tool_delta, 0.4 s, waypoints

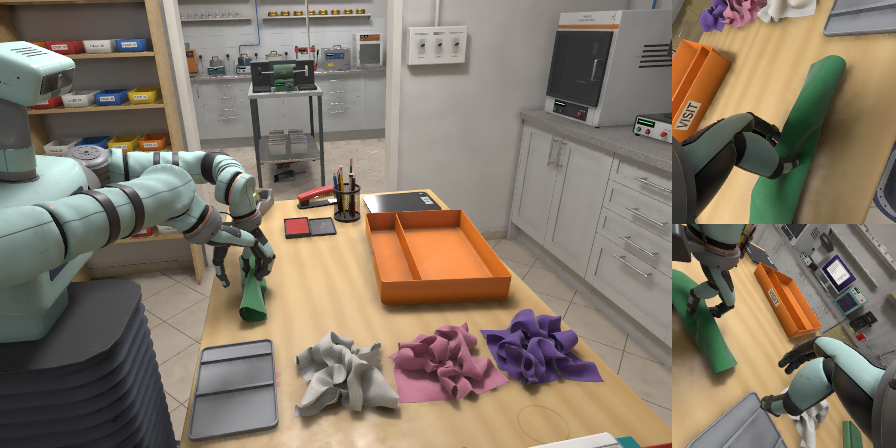R -176 397 659, 0 100 0, 89 0 46, 44, tips 13 11 104, 18 68 106, 3 68 105. L -204 507 849, -39 92 10, -89 -40 22, 2, tips 15 -31 104, 18 -49 104, 4 -44 106. Base. Camera 1448, -1 41 91, 100 3 0

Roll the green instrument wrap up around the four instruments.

R500500500499500500501t500500500i500500500m501501501 L499493501487504502498t500483493i499507497m500508496 B500500500
